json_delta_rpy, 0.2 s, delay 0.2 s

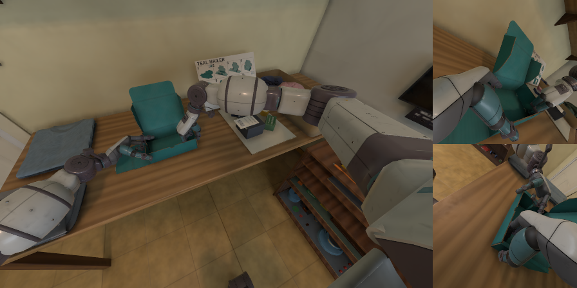R 725 -140 45, 7 -24 -97, 2 97 -24, 9, tips 22 40 153, 31 84 154, 1 54 92. L 747 71 64, -22 -92 -33, -98 21 5, 80, tips 21 8 153, 21 -130 153, 9 -54 93. Base. Camera 213 -33 592, 60 -27 -75, -42 -91 0

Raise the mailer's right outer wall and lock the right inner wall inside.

{"right": {"position": {"x": -0.4, "y": 0.7, "z": -1.0}, "rotation": {"roll": -2.2, "pitch": 0.1, "yaw": -0.1}, "grip": 0.04, "thumb": {"thumb_x": 0.1, "thumb_y": 1.7, "thumb_z": -0.7}, "index": {"index_x": -1.3, "index_y": -1.6, "index_z": -0.9}, "middle": {"middle_x": 2.7, "middle_y": 0.8, "middle_z": -1.9}}, "left": {"grip": 0.66, "thumb": {"thumb_x": 0.2, "thumb_y": -0.1, "thumb_z": 1.0}, "index": {"index_x": -1.0, "index_y": 0.0, "index_z": 0.0}, "middle": {"middle_x": 0.2, "middle_y": 0.4, "middle_z": 1.3}}}
